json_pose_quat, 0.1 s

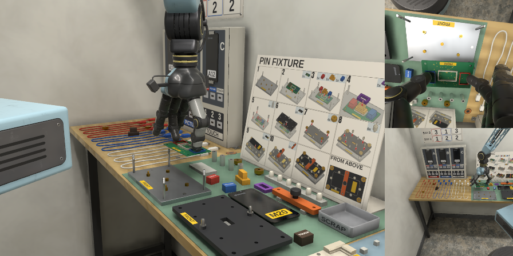R 641 9 104, 1 0 -100, 45 89 1, 76, tips 0 -50 176, 30 103 173, 0 49 178, -30 103 173. Base. Camera -135 -482 350, 83 50 -23, 52 -85 0
{"arm": {"position": [0.641, 0.009, 0.104], "rotation": [0.003, 0.232, 0.973, 0.002], "gripper": 0.076, "thumb": [0.000, -0.050, 0.176], "index": [0.030, 0.103, 0.173], "middle": [0.000, 0.049, 0.178], "ring": [-0.030, 0.103, 0.173]}, "base": [0.000, 0.000, 0.000]}

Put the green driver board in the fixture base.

{"arm": {"position": [0.594, 0.016, 0.093], "rotation": [-0.001, 0.245, 0.970, -0.001], "gripper": 0.061, "thumb": [0.000, -0.039, 0.175], "index": [0.030, 0.108, 0.170], "middle": [0.000, 0.033, 0.176], "ring": [-0.030, 0.108, 0.170]}}
